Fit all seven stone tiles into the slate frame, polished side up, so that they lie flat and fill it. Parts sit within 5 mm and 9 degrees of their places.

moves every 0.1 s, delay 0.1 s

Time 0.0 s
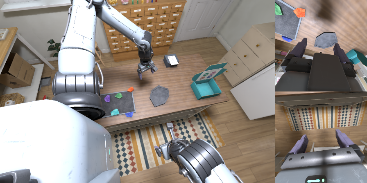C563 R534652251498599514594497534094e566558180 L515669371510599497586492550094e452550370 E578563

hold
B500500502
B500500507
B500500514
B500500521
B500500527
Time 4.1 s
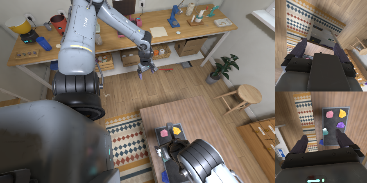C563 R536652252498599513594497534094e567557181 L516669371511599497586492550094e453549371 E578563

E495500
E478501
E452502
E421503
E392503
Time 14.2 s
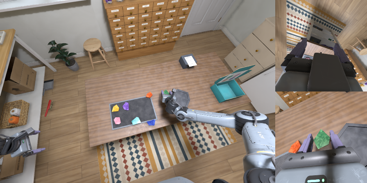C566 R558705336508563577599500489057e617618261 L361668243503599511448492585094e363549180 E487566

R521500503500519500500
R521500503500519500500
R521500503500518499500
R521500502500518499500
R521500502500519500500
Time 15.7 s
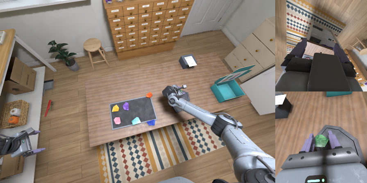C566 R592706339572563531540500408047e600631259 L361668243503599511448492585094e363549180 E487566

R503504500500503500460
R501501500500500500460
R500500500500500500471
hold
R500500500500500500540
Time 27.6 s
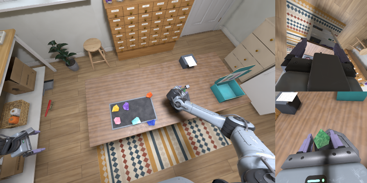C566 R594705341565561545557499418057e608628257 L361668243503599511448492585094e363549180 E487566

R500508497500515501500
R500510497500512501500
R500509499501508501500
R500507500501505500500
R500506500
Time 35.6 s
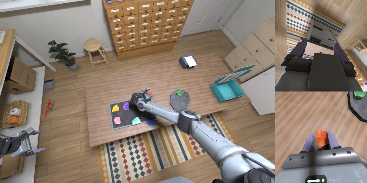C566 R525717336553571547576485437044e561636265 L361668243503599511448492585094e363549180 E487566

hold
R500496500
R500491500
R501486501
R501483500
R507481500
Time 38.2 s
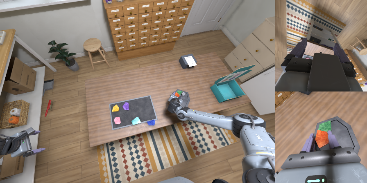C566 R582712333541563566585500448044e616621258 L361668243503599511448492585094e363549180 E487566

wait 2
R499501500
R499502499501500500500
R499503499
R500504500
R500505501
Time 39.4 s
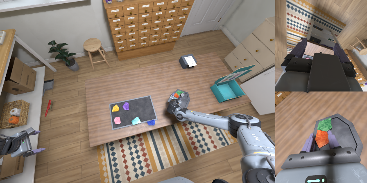C566 R581716332541563567585500448044e614623258 L361668243503599511448492585094e363549180 E487566

R499502502
hold
R500501500
hold
hold
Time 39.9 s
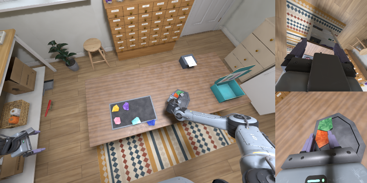C566 R581717333541563566585500447044e613623258 L361668243503599511448492585094e363549180 E487566

R500500500500500500510
R500500500500500500505
hold
hold
hold
hold
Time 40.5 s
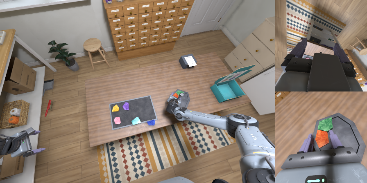C566 R581717333541563566585500447053e613623258 L361668243503599511448492585094e363549180 E487566

hold
hold
R500496500
R500491500
R500486501
R499482500500500500534
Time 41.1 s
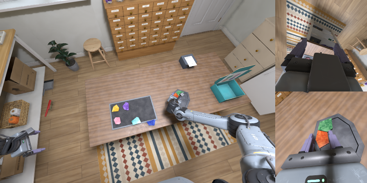C566 R581715333541563566585500447049e614622258 L361668243503599511448492585094e363549180 E487566

R493481499500498500500
R483482497499495500500
R467486494499491500500
R453492491499487500500
R446497490499486501500
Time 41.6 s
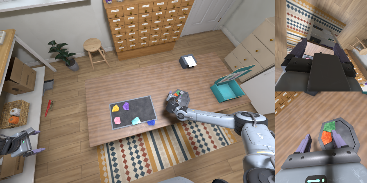C566 R573706332536563569589500454076e616618261 L361668243503599511448492585094e363549180 E487566

R446499490499486501500
R447500489499485500500
R446501489499485500500
R446501489498485501500
R446500489498485501500e479509506
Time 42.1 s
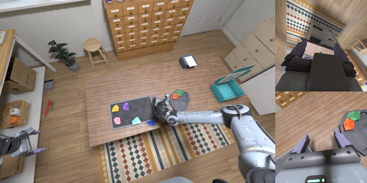C566 R544705326516565574598500480083e606619269 L361668243503599511448492585094e363549180 E487566

R447500489499485500500
R446500488499485500500
R446500489499485500500
R447501488498485500500
R447500488498485500500
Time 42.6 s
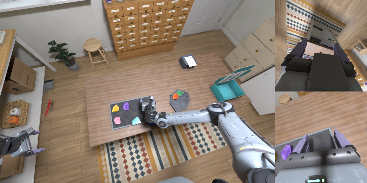C566 R514705319494567574600500508083e593623273 L361668243503599511448492585094e363549180 E487566

R447500488498486500500
R447500488499486500500
R447500487499485500500
R447500487498485500500
R447500487498485500500
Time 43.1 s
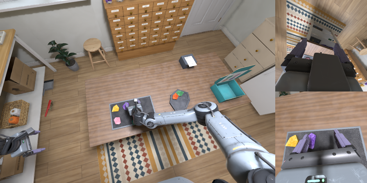C566 R485705312475569568594500535083e579627274 L361668243503599510448492585094e363549180 E487566

R447501487499485499500
R449501488499485499500e469506496
R457503489499488500500
R467505490499490500500
R478504494499493500500
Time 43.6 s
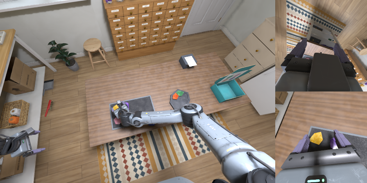C566 R457706306459571558581500558083e563630272 L361668243503599510448492585094e363549180 E487566

R487503497499496500500
R495504499
R498504499
R500503500
R500502500
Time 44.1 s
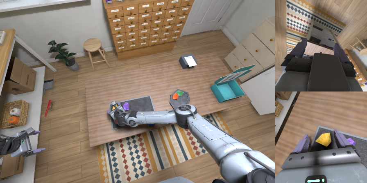C566 R450708304455571554577500564083e557630271 L361668243503599511448492585094e363549180 E487566

hold
hold
hold
R501504500
R501508500
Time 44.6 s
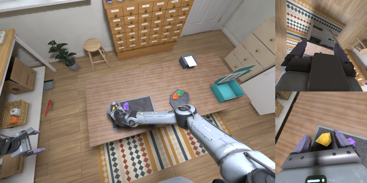C566 R450709304455571554577500564083e557631271 L361668243503599511448492585094e363549180 E487566

R501512500
R500513500
R500511500
R499508500
R500506500
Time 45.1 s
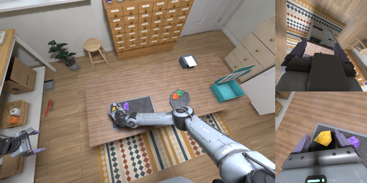C566 R451715304455571554577500564083e555632269 L361668243503599511448492585094e363549180 E487566

R500504500
hold
hold
R500500499500500499473
hold
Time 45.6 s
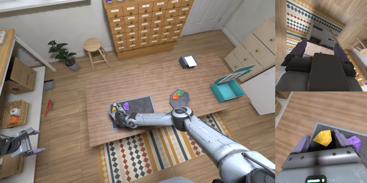C566 R451716304455571554577500564083e554632269 L361668243503599511448492585094e363549180 E487566

hold
hold
hold
hold
hold
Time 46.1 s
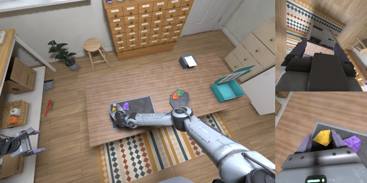C566 R451716304456572554577499564066e553632269 L361668243503599511448492585094e363549180 E487566

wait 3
R500496500
R500492500
R500487501
R501483501
R508481502500499501500
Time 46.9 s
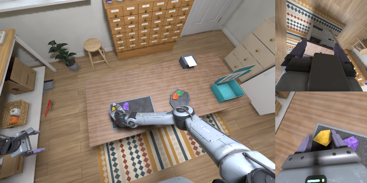C566 R451712304456572554577499564066e555631270 L361668243503599511448492585094e363549180 E487566

R516483502500498501500
R532488504500495500500
R545492505500493500500
R552497506500492500500
R551500505500491500500
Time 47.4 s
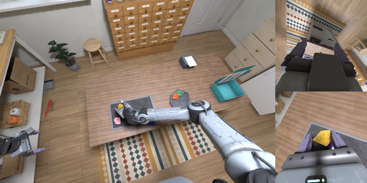C566 R467705306451571550571500570066e572627276 L361668243503599511448492585094e363549180 E487566

R550500505500491500500
R551500505500492500500
R552500505500492500500
R551500506500492500500
R551500506500492500500
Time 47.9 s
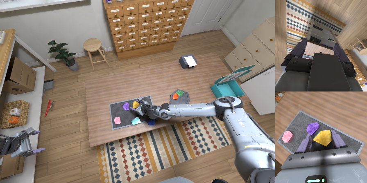C566 R495705308444571541559500581066e598616277 L361668243503599511448492585094e363549180 E487566

R551501505500491500500
R551501505500491500500
R551500505500492500500
R552500505500492500500
R552500506500492500500
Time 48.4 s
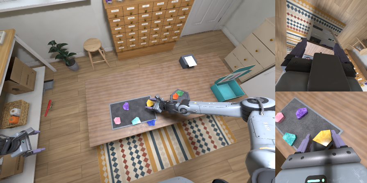C566 R523705311438571532545500589066e617605272 L361668243503599511448492585094e363549180 E487566

R552500506500492500500
R551500505500492500500
R551500505500492500500
R551500505500492500500
R552502505500492500500
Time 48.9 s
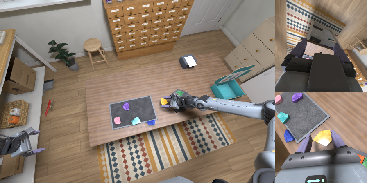C566 R552705314433571522531500595066e629595265 L361668243503599511448492585094e363549180 E487566

R550504505500492500500
R542507504500493500500
R533509503500494500500
R522509502500496500500
R513507502
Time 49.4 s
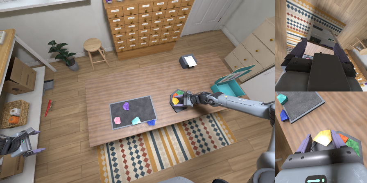C566 R575708316431571513518500598066e631593263 L361668243503599511448492585094e363549180 E487566

R506506501
R502506500
R499505500
R499503500
R500502500
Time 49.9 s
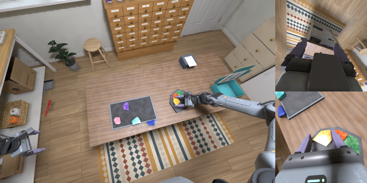C566 R577712317431571512518500598066e630596264 L361668243503599511448492585094e363549180 E487566

hold
hold
hold
R500501500501499499500
R500502500
R500503500
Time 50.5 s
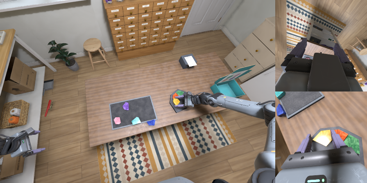C566 R577712317431572512517499599066e629596264 L361668243503599511448492585094e363549180 E487566

R500504500
R500504500
R500504500
R500503501
R499502501
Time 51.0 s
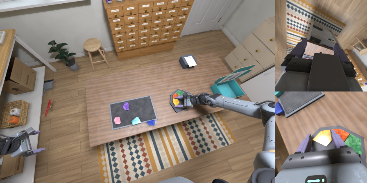C566 R577715316431572512517499599066e628598265 L361668243503599511448492585094e363549180 E487566

R498501501
R498501500500501500500
hold
R500501500
hold
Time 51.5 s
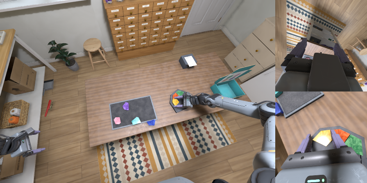C566 R576715317431572513518499598066e628598265 L361668243503599511448492585094e363549180 E487566

hold
R500501500499500500510
R500501500499500500505
hold
hold
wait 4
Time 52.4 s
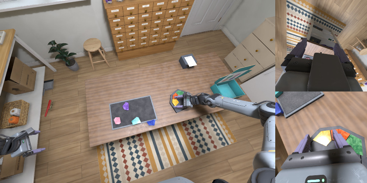C566 R576715317431572513518499598075e628598265 L361668243503599511448492585094e363549180 E487566

hold
R500501499500500500500
hold
hold
R499497500
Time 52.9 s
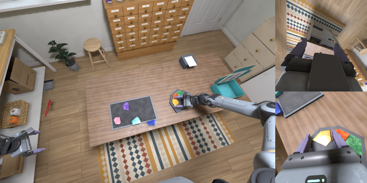C566 R576715317431572513518499598071e628598265 L361668243503599511448492585094e363549180 E487566

R499493500
R500488500e504489502
R500485500500500500512e506486500
R494484498500502500500
R485485493500505500500
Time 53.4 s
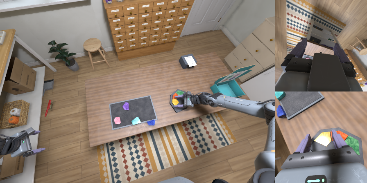C566 R576711317432572513518499598071e630594265 L361668243503599511448492585094e363549180 E487566

R471489488500510501500
R459493483500513501500
R453497480500515501500
R453499480501516501500
R454500480501516502500
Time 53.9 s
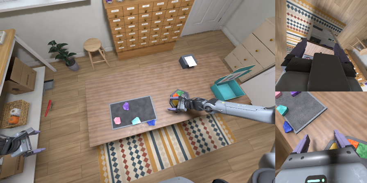C566 R559706310435571526537499593083e634592260 L361668243503599511448492585094e363549180 E487566

R454500480500515502500
R454499481501515501500
R454499480501515501500e481527506
R454500479501516501500e476531506
R455500480501516501500
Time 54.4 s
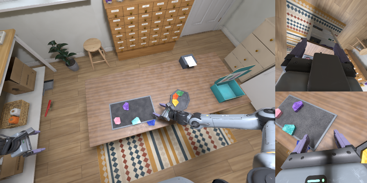C566 R534705298443569545562500578083e627604261 L361668243503599510448492585094e363549180 E487566

R455500479501515500500
R455500480501515500500
R455501480501516501500
R456503480501516501500
R463505482501513500500e448536490
